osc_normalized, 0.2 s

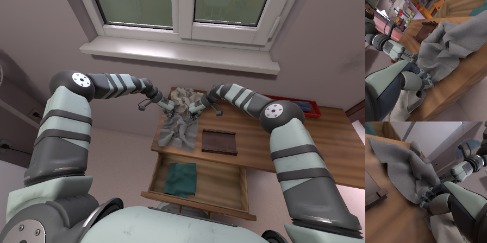R 567 28 816, -1 -1 -100, -18 98 -1, 0, tips 14 36 103, 19 46 104, 4 45 104, -11 42 102. L 558 163 818, 0 -2 -100, 0 100 -2, 0, tips 13 -34 106, 18 -45 106, 5 -45 107, -11 -38 102. Base. Head 10 55. Camera 128 14 1412, 56 10 -82, 17 -98 0

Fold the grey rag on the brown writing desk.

[-0.018, 0.000, 0.078, 0.001, 0.007, -0.080, 1.00, 0.000, 0.000, 0.000, 0.000, 0.000, 0.000, 0.000, -0.010, 0.002, 0.000, 0.000, 0.000, -0.008, 0.008, 0.080, 0.012, 0.006, 0.026, 1.00, 0.000, 0.000, 0.000, 0.000, 0.000, 0.000, 0.000, 0.000, 0.000, 0.000, 0.000, 0.000, 0.000, 0.000, 0.000, 0.000, 0.000]
